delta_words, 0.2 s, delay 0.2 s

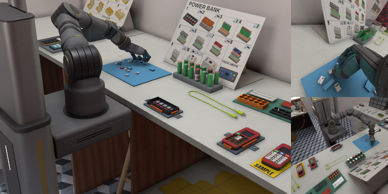R -14 627 1673, 21 87 44, 90 0 -44, 11, tips 14 22 90, 14 57 92, 5 36 62. Base. Camera 640, 0 44 90, 100 0 0

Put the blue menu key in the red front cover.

R down 3 tipaway 0 close 3t500503500i500497500m500500500 B500500500
